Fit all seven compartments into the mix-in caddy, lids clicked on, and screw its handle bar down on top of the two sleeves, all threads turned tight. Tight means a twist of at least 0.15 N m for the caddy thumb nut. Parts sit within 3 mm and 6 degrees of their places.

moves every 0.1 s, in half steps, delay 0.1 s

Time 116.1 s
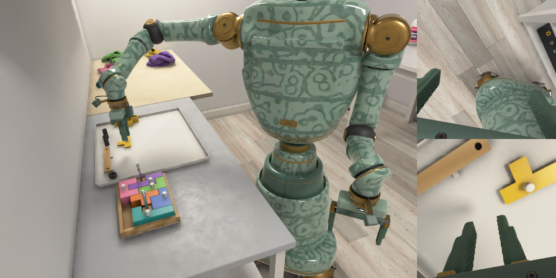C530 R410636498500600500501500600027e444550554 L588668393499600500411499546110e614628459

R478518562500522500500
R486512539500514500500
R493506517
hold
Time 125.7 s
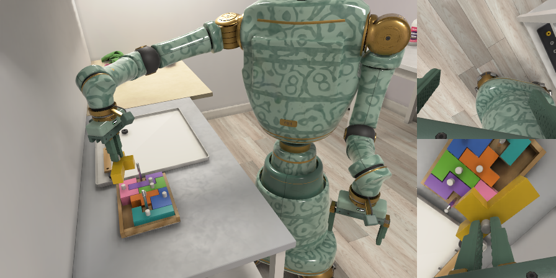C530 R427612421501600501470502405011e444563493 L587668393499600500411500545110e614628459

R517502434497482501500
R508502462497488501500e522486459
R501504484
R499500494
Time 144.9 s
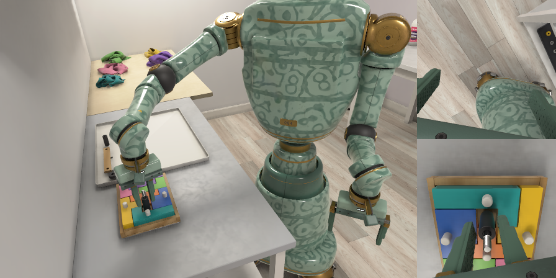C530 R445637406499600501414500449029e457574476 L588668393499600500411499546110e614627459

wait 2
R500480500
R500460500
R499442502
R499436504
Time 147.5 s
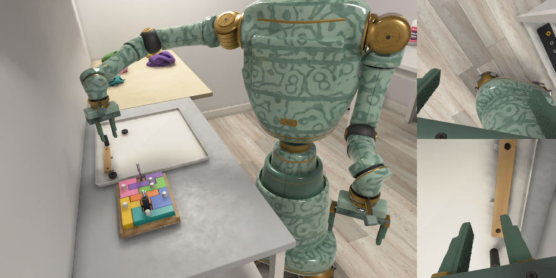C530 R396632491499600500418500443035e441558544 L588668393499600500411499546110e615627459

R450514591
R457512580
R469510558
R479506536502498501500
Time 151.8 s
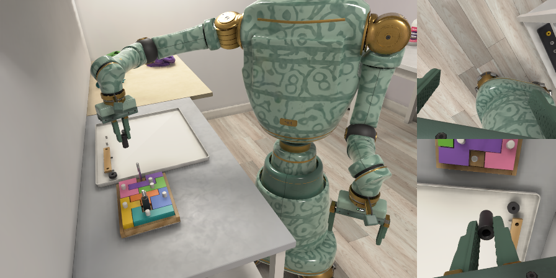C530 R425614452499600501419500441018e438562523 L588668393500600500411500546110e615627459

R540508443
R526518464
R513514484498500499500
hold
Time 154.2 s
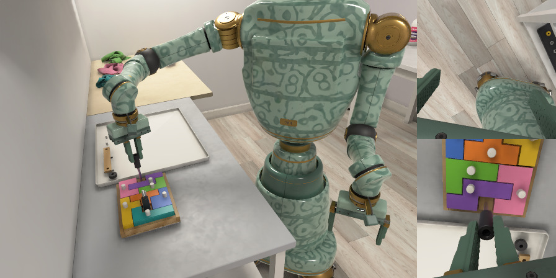C530 R435624439500600501420500440018e440569511 L588668393499600500411499546110e615627459

R500506500
hold
hold
hold
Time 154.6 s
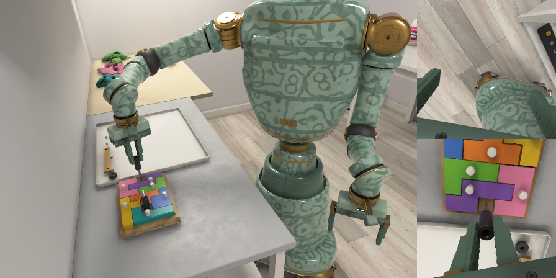C530 R435626439500600501420500440018e441569510 L588668393499600500411500546110e615627459

R502502501
R502506501
R500514500
R500522500
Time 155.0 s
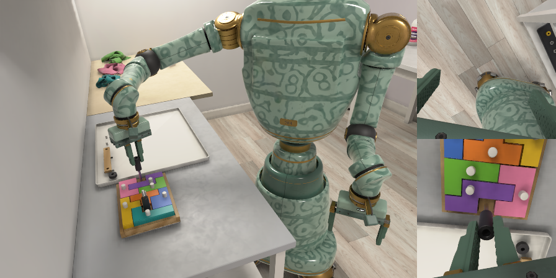C530 R435627439499600501420500440018e441570511 L588668393499600500411499546110e615627459

R500528500
R500532500
R502530501
R502526501
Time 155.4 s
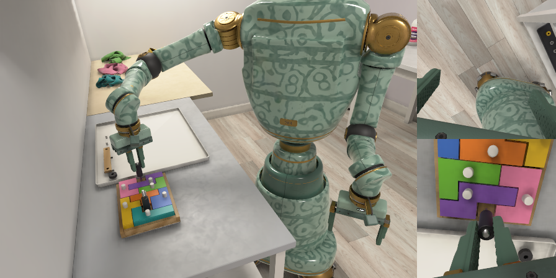C530 R435633439500600501420500440018e441572510 L588668393499600500411500546110e615627459

R500518500
R500510500
R500506500
R500506500
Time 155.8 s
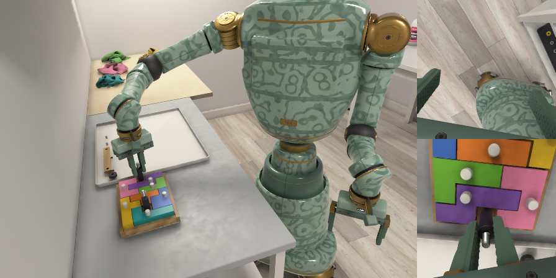C530 R435637439499600501420500440018e442574510 L588668393499600500411500546110e615627459

R502504501
hold
hold
hold
R500498500500500500510
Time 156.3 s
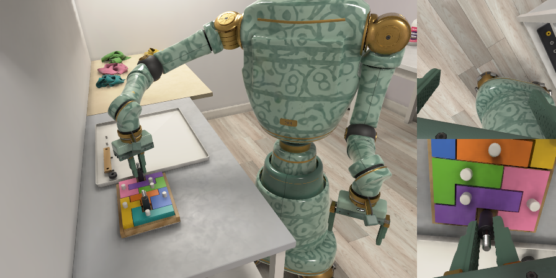C530 R435638439499600501420500440018e442574510 L588668393499600500411500546110e615627459

hold
hold
hold
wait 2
R500476500
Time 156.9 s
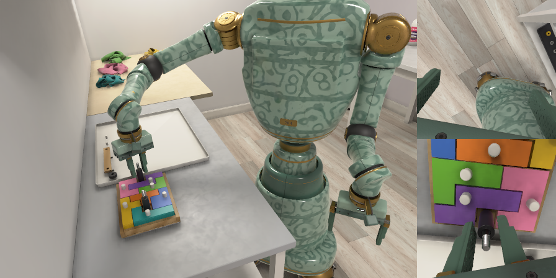C530 R435638439499600501420500440028e442574510 L588668393499600500411500546110e615627459

R500452500
R501436503
R499434504500500500503
R488450511500502500500
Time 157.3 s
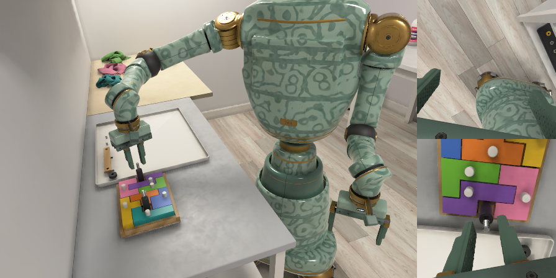C530 R435628439499600501420500440029e441571511 L588668393499600500411499546110e615627459

R475474524500506500507
R453498543500512500500
R434516560500516500504
R425530570500518500500
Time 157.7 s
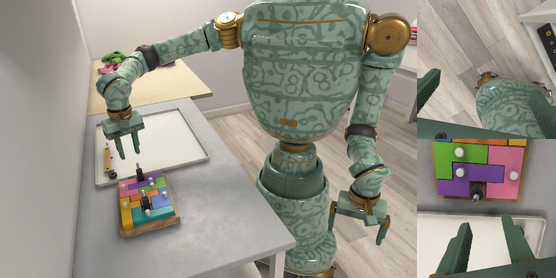C530 R427623446499600500416500445042e439567515 L588668393499600500411499546110e615627459

R420540574500520500500
R419546576500520500500
R419550576500520500500
R424550572502520501500
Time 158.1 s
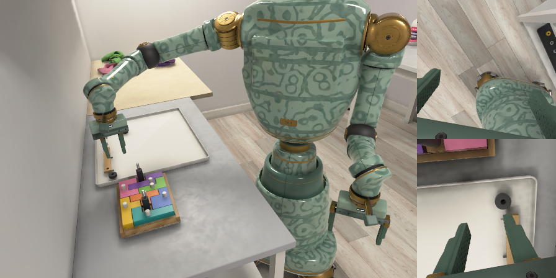C530 R410632461500600501409500458042e439567525 L588668393499600500411499546110e615627459

R432544563502518501500
R451536545499512502500
R470526528499506502500
R487514513
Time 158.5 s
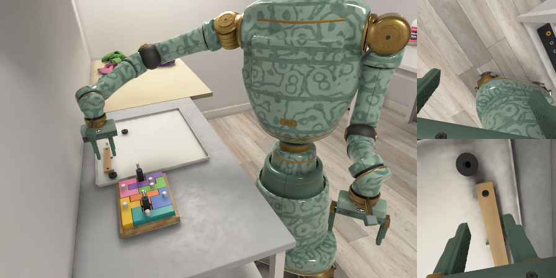C530 R398641473500600501405500468042e440569528 L587668393499600500411499546110e615627459

hold
R502500501
hold
R499500504500502500500
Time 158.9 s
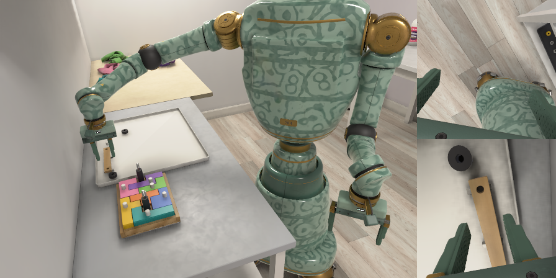C530 R396642474499600501405500468042e440569528 L588668393499600500411499546110e615627459

R494504520
R489512536
R487524534
R492532523
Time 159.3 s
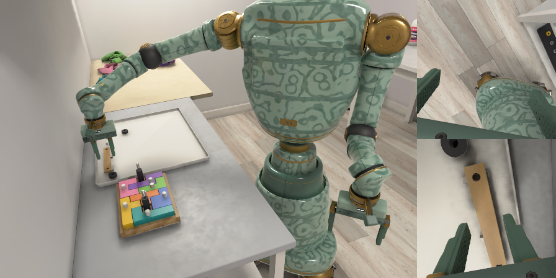C530 R395644479500600501405500469042e440569531 L588668393499600500411499546110e615627459

R498528511
R499518504
R500508500
hold
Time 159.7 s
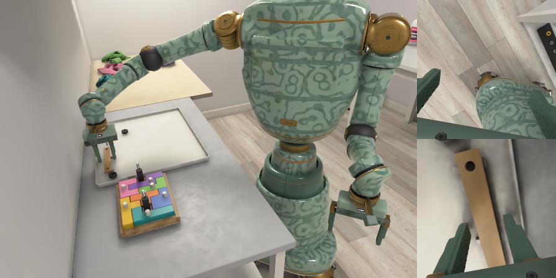C530 R394650481500600501405500469042e441571531 L588668393499600500411500546110e615627459

hold
R502498501500502500460
R502498501500502500460
R500498500500500500463
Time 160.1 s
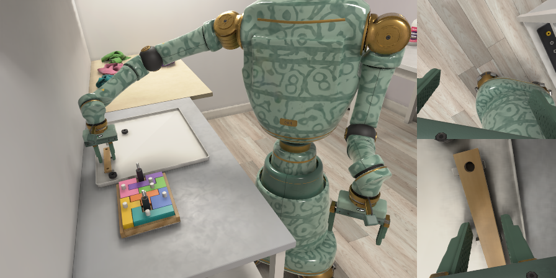C530 R394650481500600501405500470024e441571530 L588668393499600500411500546110e615627459

R500500500
hold
hold
R500466500
R501432498
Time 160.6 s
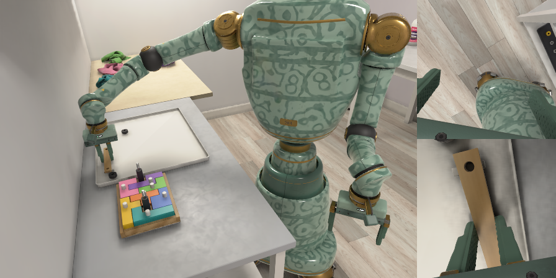C530 R394650481500600501405500470023e441571530 L588668393499600500411499546110e615627459

R508412491
R519414479
R535420458
R551430438
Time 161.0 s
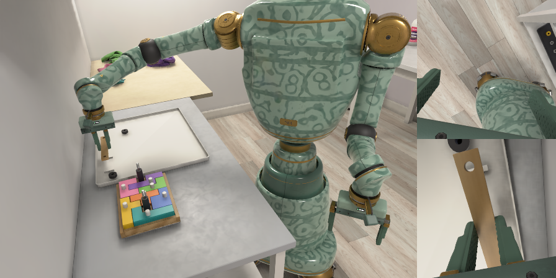C530 R396634479499600501405499470023e440564534 L588668393499600500411500545110e615627459

R562442421
R567450412
R570462412
R570472412e500516438
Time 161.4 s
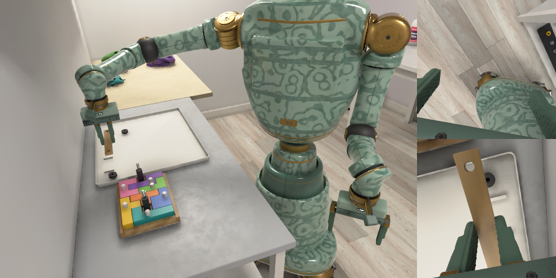C530 R408621463499600501405500470023e439563528 L588668393499600500411500545110e615627459

R570484412
R571492410
R571498410
R569502414
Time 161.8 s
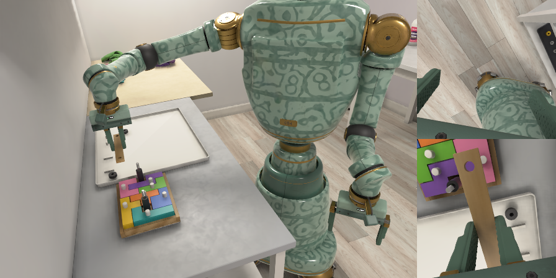C530 R423617444500600501405500470023e439566514 L587668393499600500411500546110e614627459

R563504419500502500500
R557504428
R542504446e516498451
R528504468
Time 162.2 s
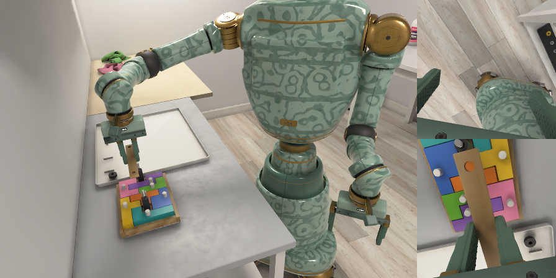C530 R436618427500600502404500471023e443568497 L588668393499600500411500546110e614627459

R512500486
hold
hold
hold
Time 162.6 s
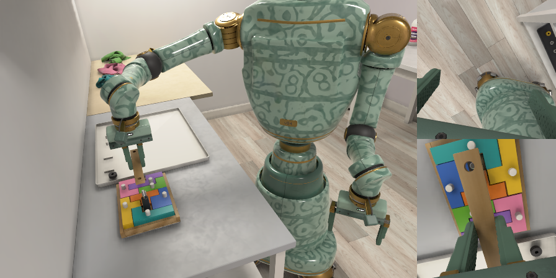C530 R440619422499600501404500471023e445567493 L588668393499600500411500546110e614627459

R501502503
R501508503498500499500
R502516501
R502524501
R502526501
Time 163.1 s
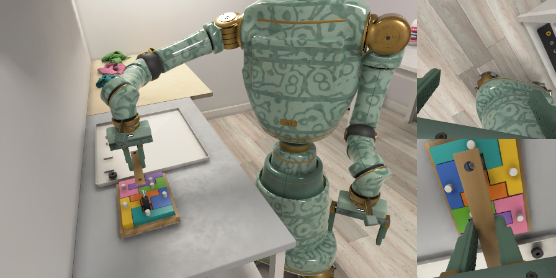C530 R440621422500600501404500471023e445569494 L588668393499600500411500546110e614627459

R502526501
R502518501
R502512501499500502500
hold
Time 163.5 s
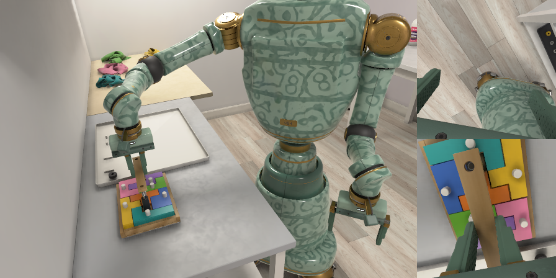C530 R440626422500600501404500471023e445571494 L588668393499600500411500546110e614627459

hold
hold
R499500502
R499504502
R499508502
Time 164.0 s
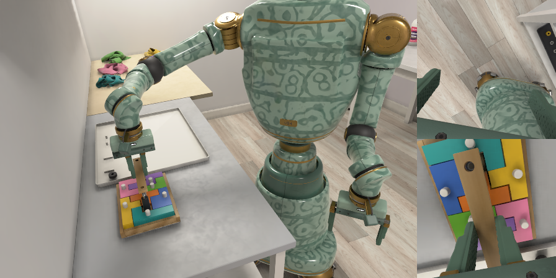C530 R440627422499600500404499470023e445572494 L588668393499600500411499546110e614627459

R500510500
R500510500
R502508501
R502508501
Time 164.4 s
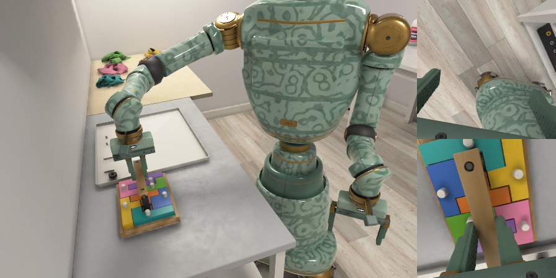C530 R440629423499600500404499471023e446573494 L588668393499600500411500546110e614627459

R502508501
R500510500
R500510500
R502508501
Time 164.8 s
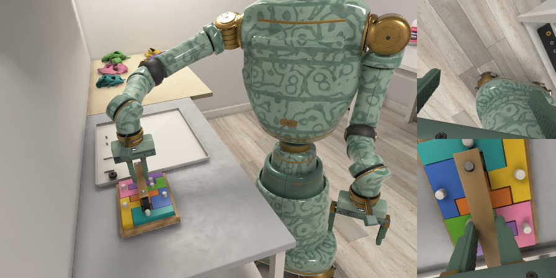C530 R440631423499600500404499470023e446574494 L588668393499600500411500546110e614627459

R502508501
R500508500
R500508500
R502506501
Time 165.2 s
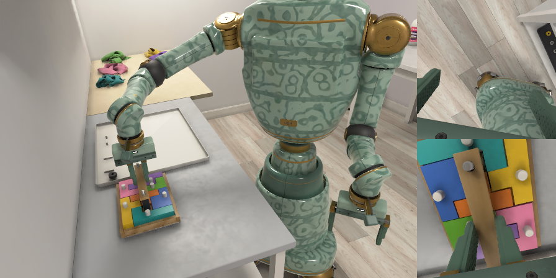C530 R440633423499600500404499470023e447575494 L588668393499600500411500546110e614627459

hold
hold
hold
R500502500501500498513
hold
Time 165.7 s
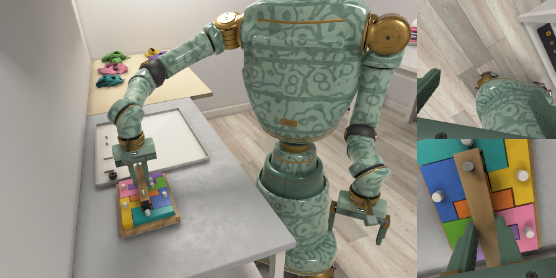C530 R440634423499600500405499470023e447575494 L588668393499600500411499546110e614627459

hold
hold
hold
hold
R501478503
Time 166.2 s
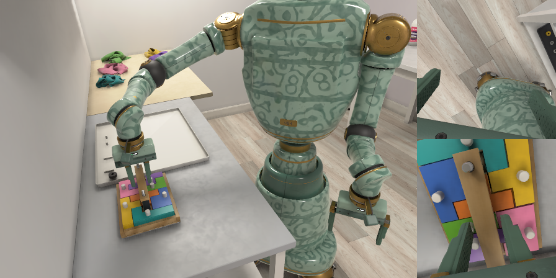C530 R440634422500600501405500470036e447575494 L588668393499600500411500546110e614627459

R499456504
R495448516
R488458533500500500503
R478470559
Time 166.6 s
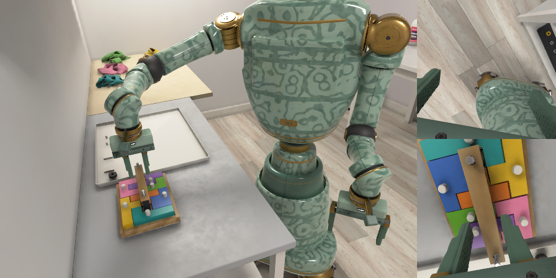C530 R439626425500600501405500470036e445571495 L588668393499600500411499546110e614627459

R469484583
R466496595
R463504600502498501504
R462510605
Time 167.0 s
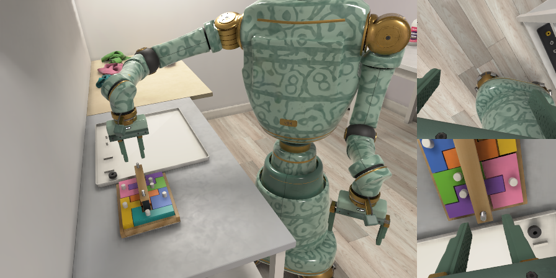C530 R433623442499600500405500470043e440568511 L588668393499600500411499546110e614627459

R462514605
R462516605
R462518602
R462522602500500500500
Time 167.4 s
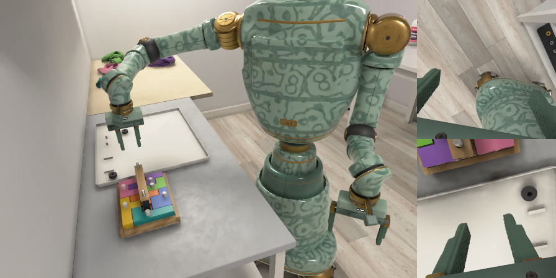C530 R425627464499600501405499469043e439564532 L588668393499600500411499546110e614627459

R462522602
R463522603
R463522603
R461522603
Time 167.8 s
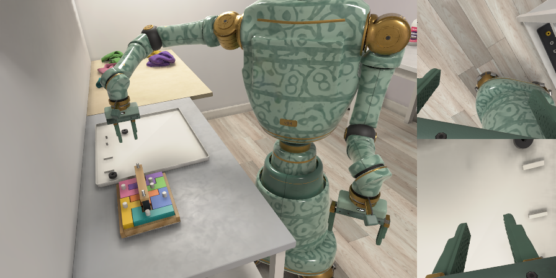C530 R416631486499600501405499469043e442556548 L588668393499600500411499546110e614627459

R461522603500498500500
R462522602
R463522603
R463522603
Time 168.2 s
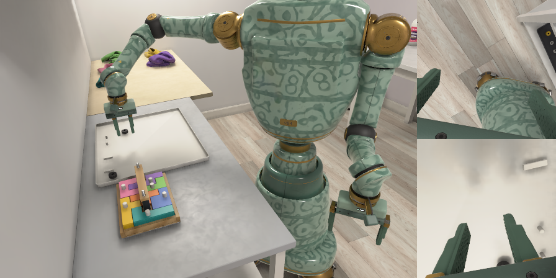C530 R408636507499600500405499468043e445547557 L588668393499600500411499546110e614627459

R462522602
R465520594
R468516585
R479512561
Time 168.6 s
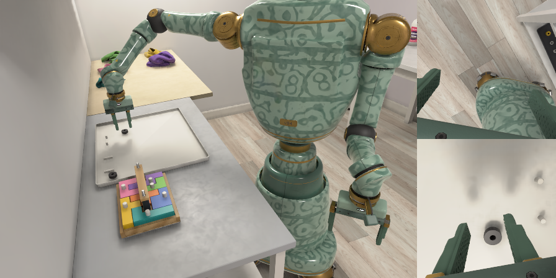C530 R400641528499600500405499469043e448543561 L588668393499600500411499546110e614627459

R486510539
R493506517
hold
R500498500
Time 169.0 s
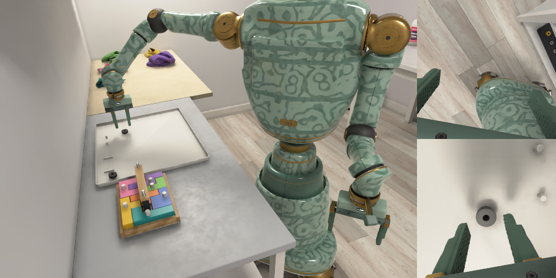C530 R397643535499600500405499469043e448543561 L588668393499600500411500546110e614627459

hold
R500500500
R502506501
R503514499500498500500
R501524498
R500532500
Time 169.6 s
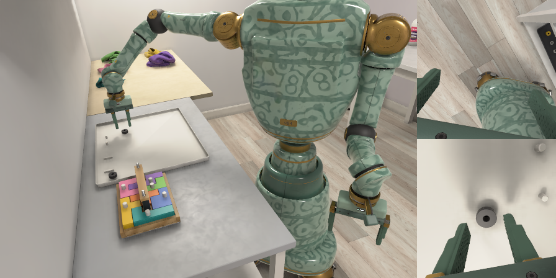C530 R398644535499600501405499468043e448543561 L588668393499600500411500546110e614627459

R502530501
R500520500
hold
hold
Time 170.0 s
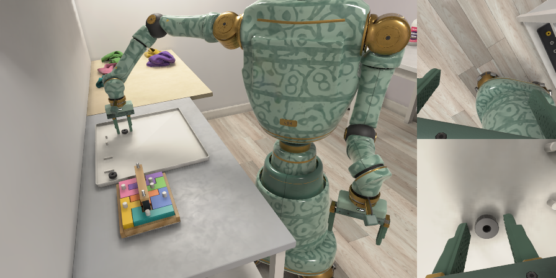C530 R397650535499600501405499468043e446547559 L588668393499600500411500546110e614627459

hold
R502500501500500500460
R502500501500500500460
R500500500500500500462
